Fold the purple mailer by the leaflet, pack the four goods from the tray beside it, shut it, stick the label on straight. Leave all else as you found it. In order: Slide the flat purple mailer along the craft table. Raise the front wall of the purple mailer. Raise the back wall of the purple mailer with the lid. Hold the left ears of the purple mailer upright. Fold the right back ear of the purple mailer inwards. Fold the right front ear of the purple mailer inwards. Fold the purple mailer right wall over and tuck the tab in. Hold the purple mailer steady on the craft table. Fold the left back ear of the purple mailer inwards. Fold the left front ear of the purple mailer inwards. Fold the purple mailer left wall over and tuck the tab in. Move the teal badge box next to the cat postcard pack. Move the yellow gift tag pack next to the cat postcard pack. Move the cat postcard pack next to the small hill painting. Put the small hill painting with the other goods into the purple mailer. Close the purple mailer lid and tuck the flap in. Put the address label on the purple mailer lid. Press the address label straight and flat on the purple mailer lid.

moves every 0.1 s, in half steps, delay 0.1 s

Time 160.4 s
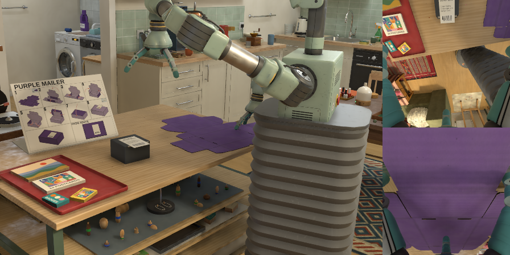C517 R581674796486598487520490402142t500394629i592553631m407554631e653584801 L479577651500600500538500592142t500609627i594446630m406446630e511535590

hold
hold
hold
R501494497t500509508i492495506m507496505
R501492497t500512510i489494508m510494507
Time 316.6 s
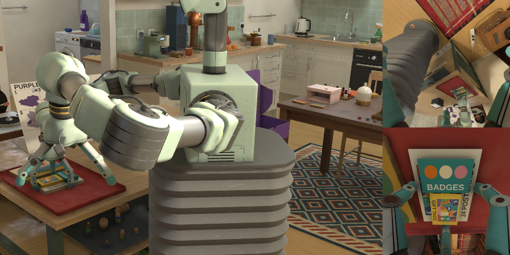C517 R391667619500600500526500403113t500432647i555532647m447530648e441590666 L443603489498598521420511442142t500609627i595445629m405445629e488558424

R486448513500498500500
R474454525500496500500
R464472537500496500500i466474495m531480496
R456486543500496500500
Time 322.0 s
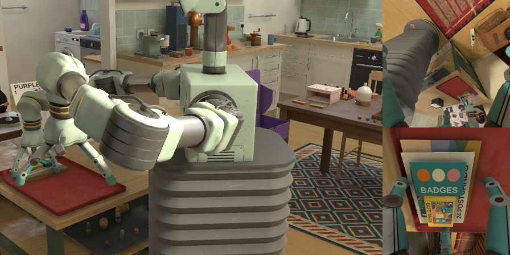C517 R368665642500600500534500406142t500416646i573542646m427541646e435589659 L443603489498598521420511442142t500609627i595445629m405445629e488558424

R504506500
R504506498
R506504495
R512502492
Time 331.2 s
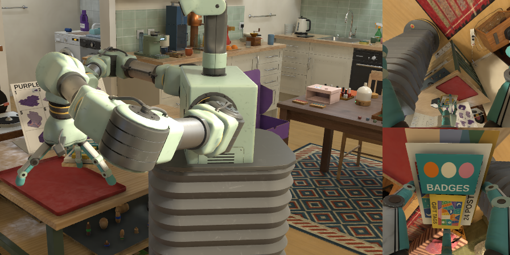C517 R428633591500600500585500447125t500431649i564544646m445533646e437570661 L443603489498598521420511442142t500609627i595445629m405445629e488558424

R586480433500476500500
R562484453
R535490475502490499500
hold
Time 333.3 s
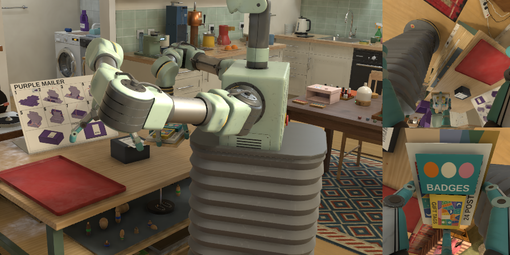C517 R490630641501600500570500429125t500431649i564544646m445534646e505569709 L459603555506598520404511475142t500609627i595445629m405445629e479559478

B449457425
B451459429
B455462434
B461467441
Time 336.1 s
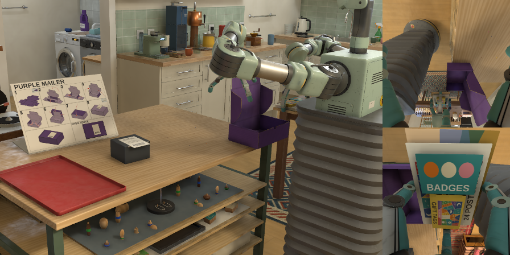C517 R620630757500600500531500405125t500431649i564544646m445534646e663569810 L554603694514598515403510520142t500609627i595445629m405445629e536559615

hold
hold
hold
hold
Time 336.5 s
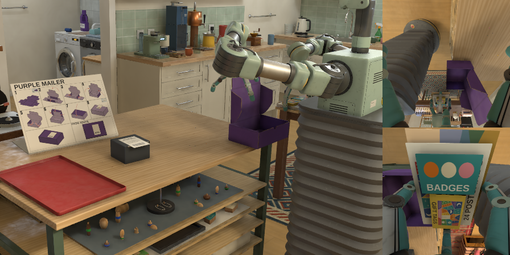C517 R622630759500600500531500405125t500431649i564544646m445534646e665569813 L556603696514598516403511520142t500609627i595445629m405445629e538559618

hold
hold
R473504504
R440512504
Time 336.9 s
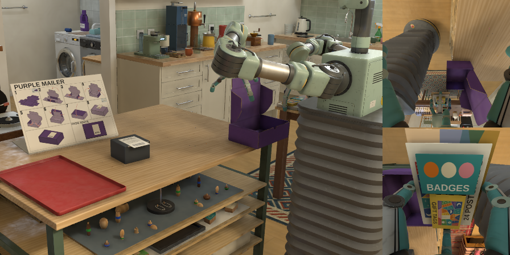C517 R621630759500600500531500405125t500431649i564544646m445534646e665569813 L555603696514598516403511520142t500609627i595445629m405445629e538558618

R413518503
R405520505
R406520507
R407520508
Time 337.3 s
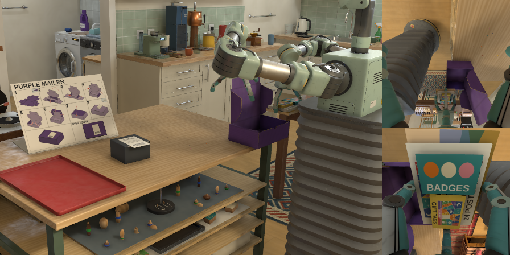C517 R609633760501600500531500405125t500431649i564544646m445534646e657570810 L555603696514598516403511520142t500609627i595445629m405445629e538558618

R411520508
R413520508
R421522506
R432526505
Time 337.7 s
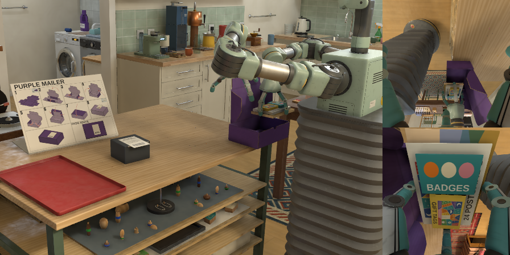C517 R594637761501600500531500405125t500431649i564544646m445533646e647573805 L555603696514598516403511520142t500609627i595445629m405445629e538558618

R453534504
R477540502
R492530502
hold
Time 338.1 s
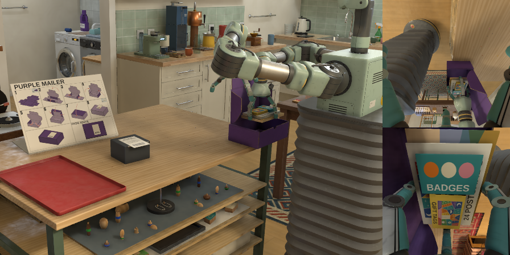C517 R584643762501600500531500405125t500431649i564544646m445533646e641576801 L555603696514598516403511520142t500609627i595445629m405445629e538558618

hold
hold
R504496498
hold
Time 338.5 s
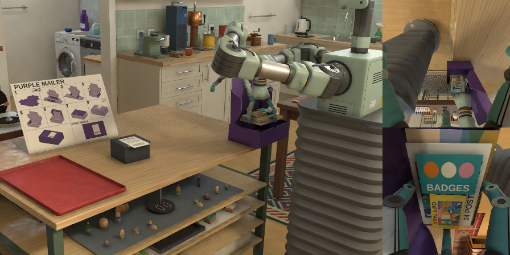C517 R583646762500600500531500405125t500431649i564544646m445534646e641578801 L556603696514598516403511520142t500609627i595445629m405445629e538558618

R504500498
R503510501
R503524501
R503542501
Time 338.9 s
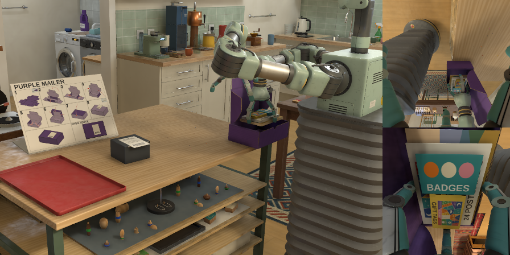C517 R583647762500600500531500405125t500431649i564544646m445534646e641578801 L555603696514598516403511520142t500609627i595445629m405445629e538558618

R503552501
R504554500
R504548500
R504542498
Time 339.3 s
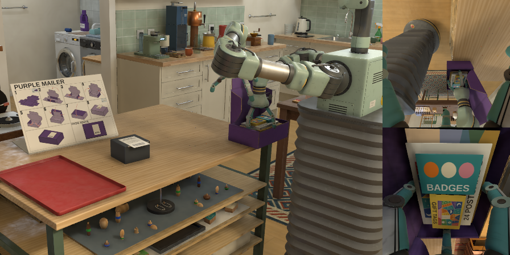C517 R583657762500600500531500405125t500431649i564544646m445533646e641585800 L555603696514598516403511520142t500609627i595445629m405445629e538558618

R504536498
R502530499
R503526501
R504522500
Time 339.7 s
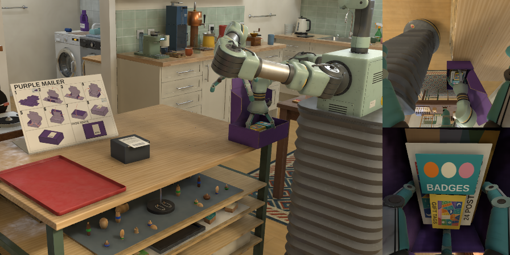C517 R583663762500600500531500405125t500431649i564544646m445534646e640590800 L555603696514598516403511520142t500609627i595445629m405445629e538558618

R504520500
R504518498
R502512499
hold
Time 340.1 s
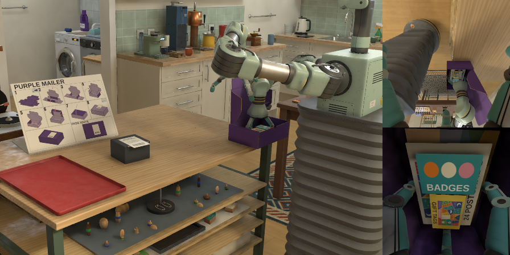C517 R583667762500600500531500405125t500431649i564544646m445534646e641592799 L555603696514598516403511520142t500609627i595445629m405445629e538558618

hold
R504498500
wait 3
R483496506
R463496511
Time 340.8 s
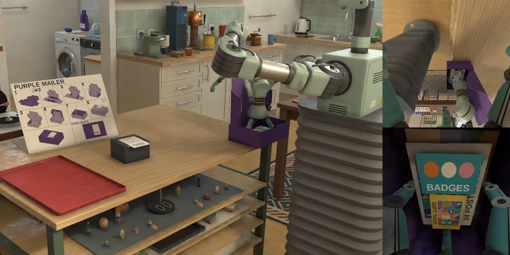C517 R583668762500600500531500405125t500431649i564544646m445533646e641592799 L555603696514598516403511520142t500609627i595445629m405445629e538558618

R444498513
R439498515
R439498515
R441498516
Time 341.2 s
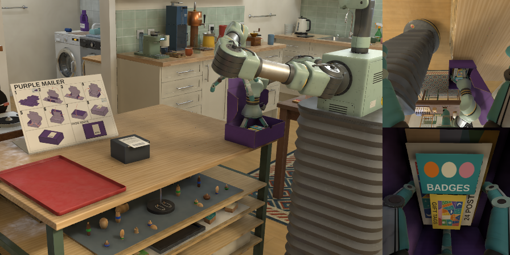C517 R574668764500600500531500405125t500432649i565544646m445533646e634592794 L555603696514598516403511520142t500609627i595445629m405445629e538558618

R459498511
hold
hold
hold
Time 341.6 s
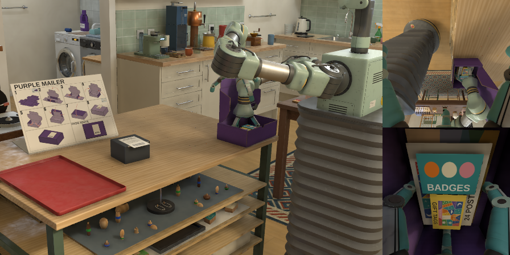C517 R567668765500600500531500405125t500432649i565544646m445533646e631592791 L555603696514598516403511520142t500609627i595445629m405445629e538558618

hold
hold
R507498497t500511501i491491503m502498500
R510498493t500501500i500500501m500500501
R515498491t500499500i501501500m499501500
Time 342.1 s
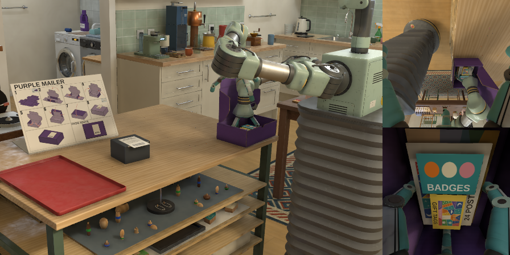C517 R567668765500600501531501405126t500431649i565545646m445533646e631592791 L555603696514598516403511520142t500609627i595445629m405445629e538558618

R517496490t500498500i502501500m498502500
R514496491497500499500t500497501i503501500m497502500
R509490496t500495500i505500500m492504500
R505468497t500494499i505498500m490505500
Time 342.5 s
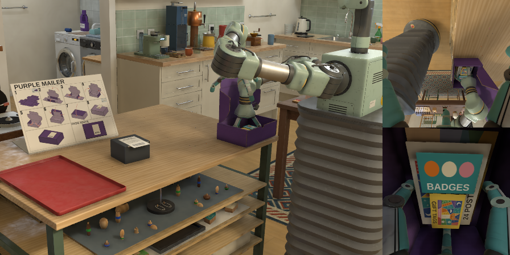C517 R569668764500600500531500405132t500427649i567545646m442536646e632592792 L555603696514598516403511520142t500609627i595445629m405445629e538558618

R504440500500500500500t500496498i505498499m492503500
R504420500t500499498i505497499
R504412500i502498499
R504412500i499499500
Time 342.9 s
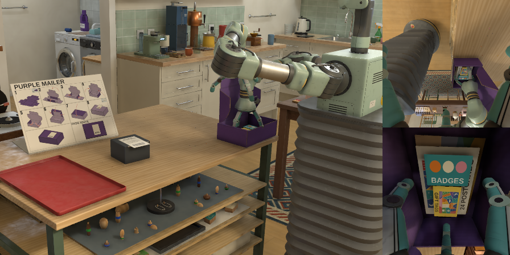C517 R569659764500600500531500405142t500423647i572542646m433539646e632587793 L555603696514598516403511520142t500609627i595445629m405445629e538558618

R503414501i497498501
R503438501i495498501
hold
hold
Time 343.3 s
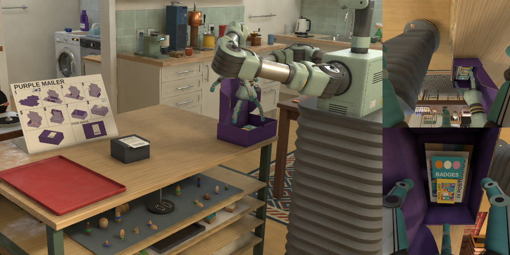C517 R569646764500600500531500405140t500423647i568539647m433539646e633578794 L555603696514598516403511520142t500609627i595445629m405445629e538558618

hold
hold
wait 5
R514458502500508500500t500507500i494496500m508495501
R524416504500516500500t500511500i491494500m511493501
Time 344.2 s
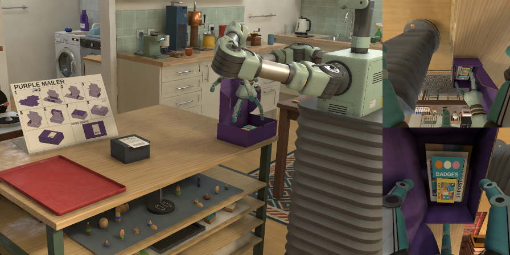C517 R570645764501600500530500405135t500425647i565538647m434538647e633577794 L555603696514598516403511520142t500609627i595445629m405445629e538558618

R531382505501522502500t500510500i491494500m510494500
R534374506500522500500t500507499i491495499m509495499
R528372509500522500500t500505499i491495499m509495499
R521372512500524500500t500505500i490495500m510494500
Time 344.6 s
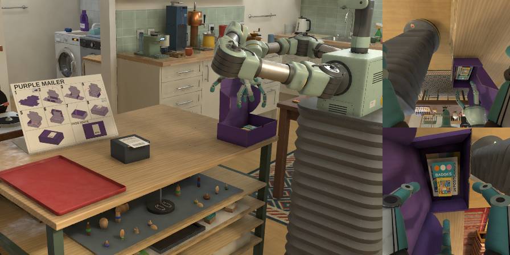C517 R574628765500600500520500402110t500436647i554531647m446531647e636568797 L556603696514598516403511520142t500609627i595445629m405445629e538558618

R506372517500524500500t500506500i489494500m511494500
R493374523500524500500t500508500i489494500m511494500
R478376528500524500500t500508500i490494500m510494500
R468382535500524500500t500508500i490494500m510494500
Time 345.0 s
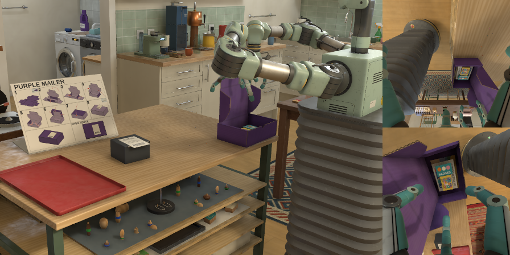C517 R573604769500600500504500400083t500445646i540524647m460523646e639551794 L555603696514598516403511520142t500609627i595445629m405445629e538558618

R451396545500524500500t500508500i490494500m510494500
R440416555500522500500t500509500i490494500m510494500
R431454561500522500500t500512500i496497500m504497500
R430488562501520502500t500512500i496497500m503498500
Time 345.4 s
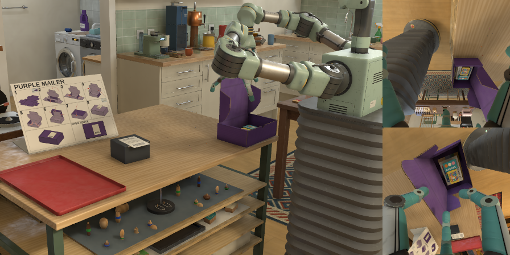C517 R565590776501600500492500400061t500455646i530518647m471517647e635543787 L555603696514598516403511520142t500609627i595445629m405445629e538558618

R441510554501516502500t500512500
R465510534501510502500t500505499i490494497m510494497
Rt500502500i499500500m501499500
Rt500507499i493496498m507496498
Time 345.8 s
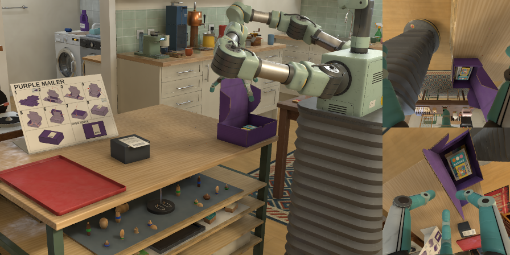C517 R555591784500600499484499401043t500467646i524514645m476513645e625545776 L555603696514598516403511520142t500609627i595445629m405445629e538558618

Rt500502500i503502501m496502501
Ri503502501
Rt500498501
R504500500
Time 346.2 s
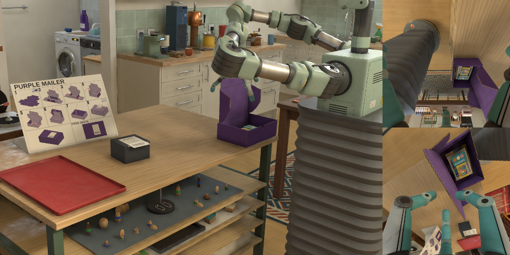C517 R555591784500600500483500401046t500469646i526515646m473515646e625545776 L556603696514598516403510520142t500609627i595445629m405445629e538558618

R506508499
R511522499500502500500
R513538499
R515546499500504500500
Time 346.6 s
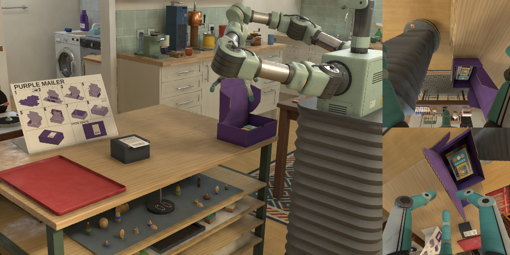C517 R555593784500600500483500401047t500469647i527516646m473515646e625546777 L555603696514598516403511520142t500609627i595445629m405445629e538558618

R513542499
R509526500
hold
hold
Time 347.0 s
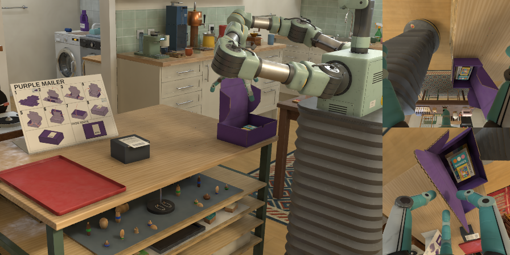C517 R556600784500600500482500402047t500469647i527516647m473515646e627549781 L555603696514598516403511520142t500609627i595445629m405445629e538558618

hold
hold
R506498499
hold
Rt500514501i492495502m508496502
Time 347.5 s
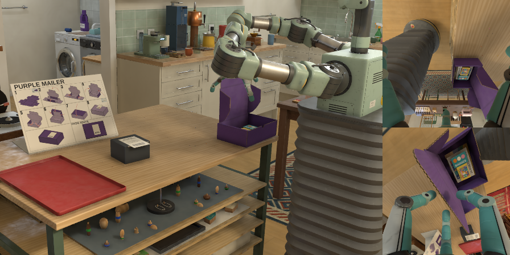C517 R556600784500600500482500402047t500469647i527516647m473515646e627550781 L555603696514598516403511520142t500609627i595445629m405445629e538558618

Rt500515501i490494501m510495501
Rt500517499i489493499m511494500
Rt500520494i486492496m513492497
Ri486492496m513492496
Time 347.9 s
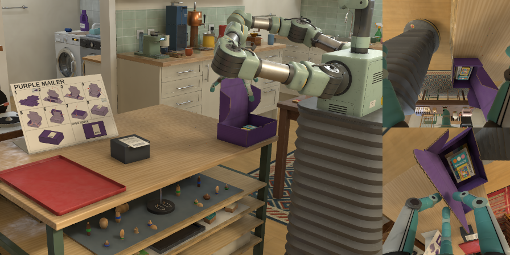C517 R556600784500600500482500402024t500484648i519511648m481511647e627550781 L555603696514598516403511520142t500609627i595445629m405445629e538558618

Ri487493495m513492495
Rt500507498i486493494m510494496
Rt500510496i486492493
Rt500512494
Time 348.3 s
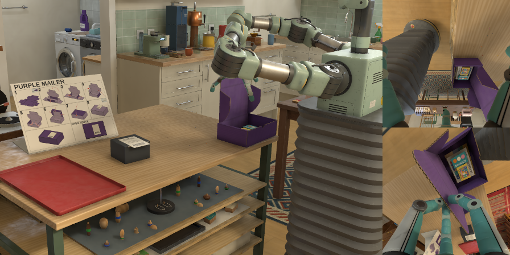C517 R557600784500600500482500402001t500495645i510506646m492505645e627550781 L555603696514598516403511520142t500609627i595445629m405445629e538558618

Rt500514493
Rt500515492
Rt500515491m507495496
hold
hold
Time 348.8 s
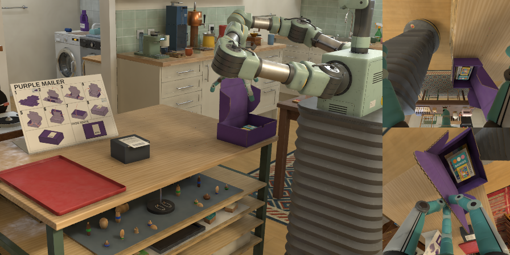C517 R557600784500600500482500402000t500498645i510507647m492506646e627550781 L555603696514598516403511520142t500609627i595445629m405445629e538558618

R512500492510500511500
R520502486519500522500
R526502481526500532500
R528506480530502537500
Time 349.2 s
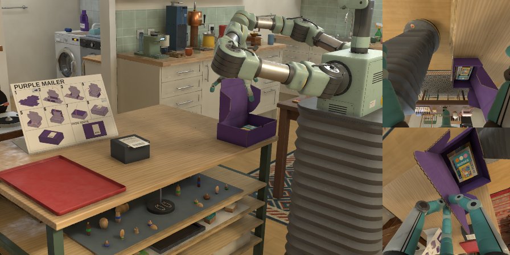C517 R558600783494600506482505402000t500498645i510508647m492506646e631549785 L555603696514598516403511520142t500609627i595445629m405445629e538558618

R527510478530502537500
R526514479530500537500e545518545
R524518480530500537500
R525522482530500537500t500502497
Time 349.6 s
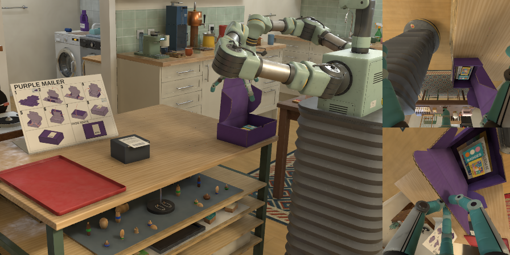C517 R561600780473593524479518404000t500498645i510508646m492506646e640549794 L556603696514598516403511520142t500609627i595445629m405445629e538558618

R525530482530500537500t500503495
R528540480530500535500t500504493
R529554482530502535500t500508492
R530566484530502535500t500512492
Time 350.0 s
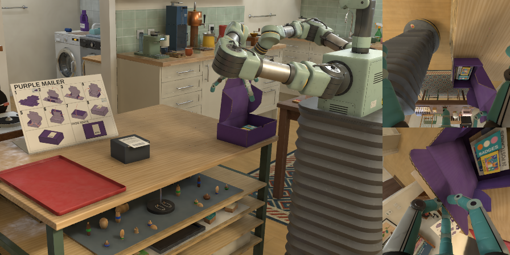C517 R565602776452578541474532409000t500494642i509504645m493503645e645550799 L556603695514598516403511520142t500609627i595445629m405445629e538558618

R524572489526502532500e484524499
R515564489523500529500e469490472
R512556492518500525500e462436443
R510536498514500516500m512495493e469430444
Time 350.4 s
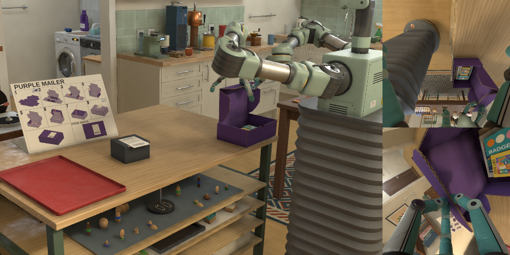C517 R567612774440561551467539414003t500495642i513507648m492503645e642549795 L555603696514598516403511520142t500609627i595445629m405445629e538558619

R509520500i483491490m517494490e483452464
Rt500511493m518495490
Rt500511492m519496488
Rm520497488
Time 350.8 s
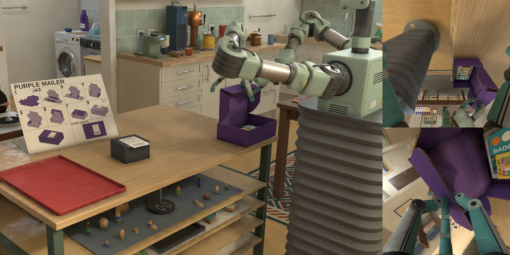C517 R568613774437556554465541416003t500495642i513507649m492503644e639542790 L556603695514598516403511520142t500609627i595445629m405445629e538559618

Rm521498488
Rt500486500i510506500m493507499
Rt500482503i515509503m492505499
Rt500477507i520511505m488508503
